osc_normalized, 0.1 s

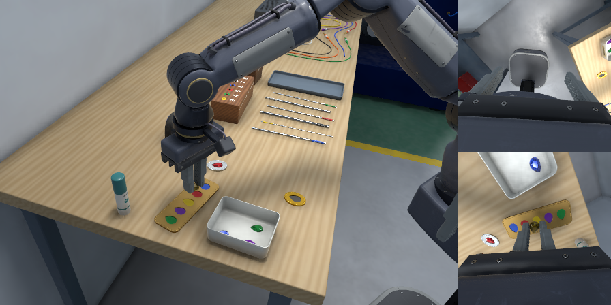R 522 -484 67, 0 0 -100, 99 16 0, 17. L 445 -37 269, 0 0 -100, 0 -100 0, 110. Camera 787 -46 555, -49 -61 -63, -81 59 5

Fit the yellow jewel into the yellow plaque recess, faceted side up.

[0.010, -0.020, -0.013, 0.004, -0.003, 0.197, 0.78, 0.000, 0.000, 0.000, 0.000, 0.000, 0.000, -1.00]
